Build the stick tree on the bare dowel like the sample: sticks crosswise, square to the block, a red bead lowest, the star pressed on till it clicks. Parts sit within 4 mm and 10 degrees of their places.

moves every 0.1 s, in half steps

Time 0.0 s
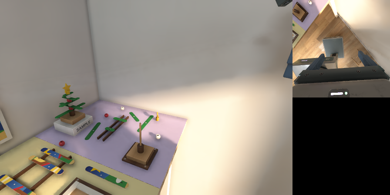C524 R587525333500600499589500545110e578427255

R500500500500500500460
R490496509500500500460
R472492521500502500460
R449502539500508500460
R427524554500514500500
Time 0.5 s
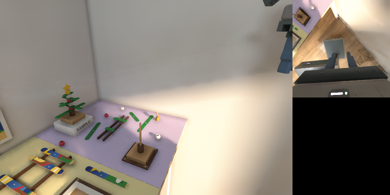C524 R580525339500600499591500542030e576427258

R414544566500518500500
R411556567500522500500
R414560566502526501500
R415562564501528503500
R415564564501530503500
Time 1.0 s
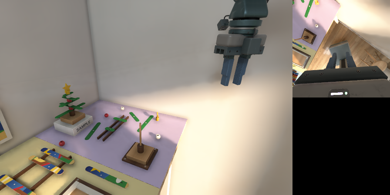C524 R560538354500600499597500525030e564430281

R416564565500532500500
R417566563502534501500
R417566563502534501500
R418568561502534501500
R418568561500532500500
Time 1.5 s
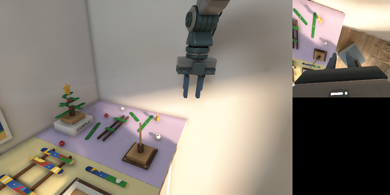C524 R539555370501600499600499495030e548442302

R420568562501532503500
R419568564501532503500
R422570563502530501500
R420572562502528501500
R423570559502524501500
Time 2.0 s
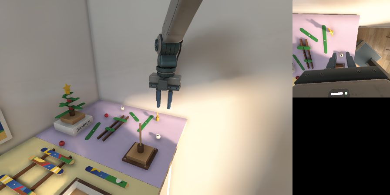C524 R518573386500600500595500469030e532460318

R429566557502520501500
R438560550500516500500
R450552542500512500500
R463538530502506501500
R476526520
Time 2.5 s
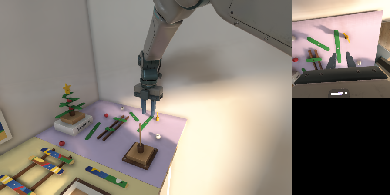C524 R503588398501600500590499457030e523480327

R487516510
R496508505
hold
hold
hold
R498524504
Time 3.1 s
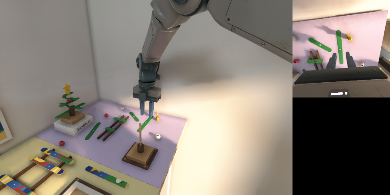C524 R502590399500600500590500457030e522483328

R495546507499502502500
R495554507
R498540504
R500524500
R500512500
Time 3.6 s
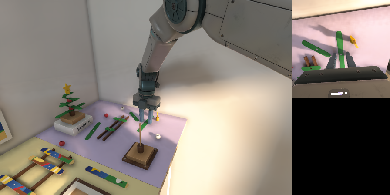C524 R501600400500600500590500456030e521490331

hold
hold
R500500500500500500470
hold
hold
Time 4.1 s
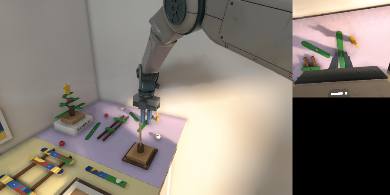C524 R501600400500600500590500456017e521490331

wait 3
R500480500
R500456496
R496428479
R494416458e492426451
R489416433501498498500e490414435
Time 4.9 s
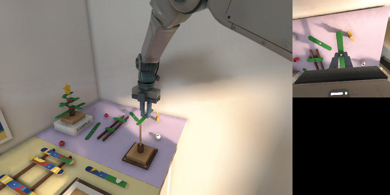C524 R500588396499600500590501456017e521480326

R486426410e493412428
R484436398498498499500e498414423
R483440395498498499500
R484446398
R485450402
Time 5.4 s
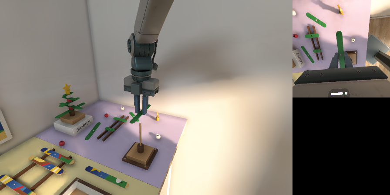C524 R496572374500600500591500458017e521458306

R487460417498498499500
R489470433
R492482451
R496488468
R498494484
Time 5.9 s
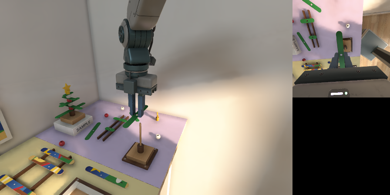C524 R493564356500600500591500458017e523449294

hold
hold
hold
hold
R509504489
R516508478
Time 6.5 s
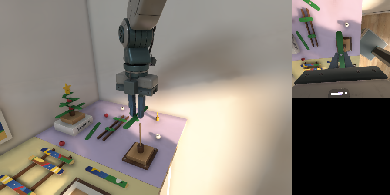C524 R494564354500600500591500458017e524449294

R516512476
R511514483
R506516492
R503516497
R500516500
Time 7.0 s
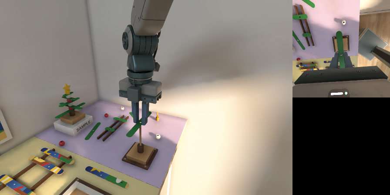C524 R496567351500600500591500459017e524448293

R500514500
R499508502
hold
hold
hold
R500526500
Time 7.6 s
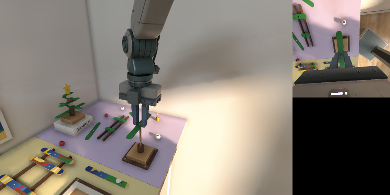C524 R496569351500600500591500458017e523449294

R500554500
R500574500500502500500
R500574500
R503562499
R500546500
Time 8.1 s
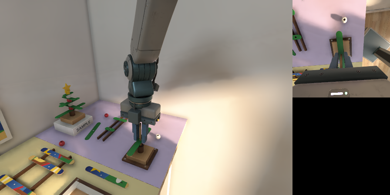C524 R496585351500600500591500458017e518457301

R500524500
R500510500
hold
hold
hold
R500500500500500500513
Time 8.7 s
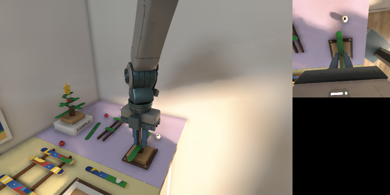C524 R496589351500600500591500458017e517459302

hold
hold
hold
R501484498
R501460498
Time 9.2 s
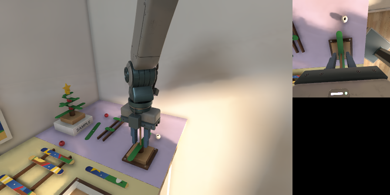C524 R496587351500600500591500458030e517459302

R500428500
R500400500
R500384500
R500378500
R477396503500494500500
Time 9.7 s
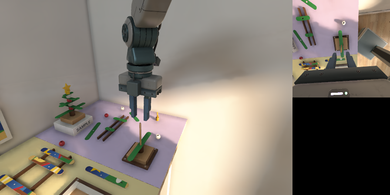C524 R496563351500600500591500458030e526446291

R437428510503486499500
R402472516503476497500
R385512517505470498500
R385538517505464498500
R389550516507460499500
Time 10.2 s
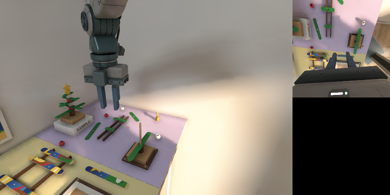C524 R471558355501600504598500481030e517452292

R389558516508458501500
R391562517508458501500
R393564518508458501500
R394566516508458501500
R398568516507462503500
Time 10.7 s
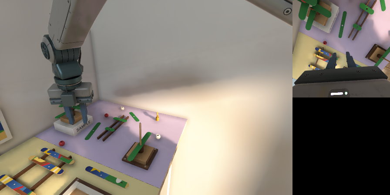C524 R443574359499599510598499518030e502473298

R405568514507468503500
R416564515505474504500
R430556512503482503500
R450544510503490503500
R467532506
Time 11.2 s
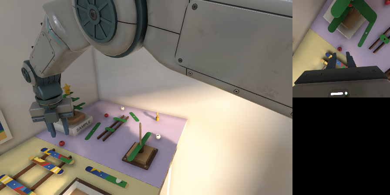C524 R425588362495599513594500535030e493496304

R484518502502498501500
hold
hold
R500500500
hold
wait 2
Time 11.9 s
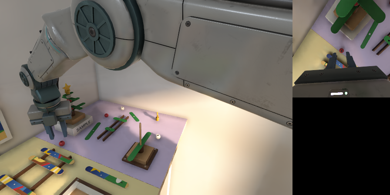C524 R424590363495599514594500535030e492500304

R500522504
R499544508
R499552508498500499500
R498536506
R500518504
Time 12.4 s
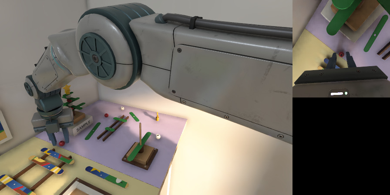C524 R423597364495599513594500535030e491508306

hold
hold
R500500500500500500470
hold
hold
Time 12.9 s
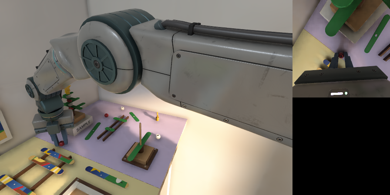C524 R423599364495599513594500535019e491509306

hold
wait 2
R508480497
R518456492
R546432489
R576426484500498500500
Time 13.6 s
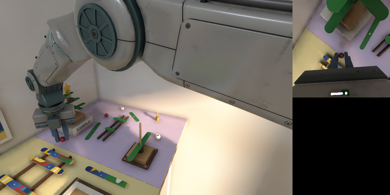C524 R426593363495599513594500535019e493497304

R599428481500496500500
R611434479
R614442481498496499500e560388475
R617446480499496497500e565400475
R619452480501496498500e570410477
